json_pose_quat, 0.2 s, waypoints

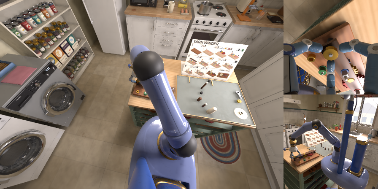R 484 280 75, 0 0 -100, 44 -90 0, 37, tips 0 -27 132, 23 13 133, -23 13 132. Base. Camera 5 163 712, 49 9 -87, 18 -98 0
{"arm": {"position": [0.484, 0.280, 0.075], "rotation": [0.001, 0.974, 0.226, 0.000], "gripper": 0.037, "thumb": [0.000, -0.027, 0.132], "index": [0.023, 0.013, 0.133], "middle": [-0.023, 0.013, 0.132]}, "base": [0.000, 0.000, 0.000]}

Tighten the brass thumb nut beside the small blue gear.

{"arm": {"position": [0.484, 0.280, 0.074], "rotation": [0.001, 0.895, 0.447, 0.000], "gripper": 0.034, "thumb": [0.000, -0.024, 0.132], "index": [0.020, 0.012, 0.132], "middle": [-0.021, 0.012, 0.132]}}
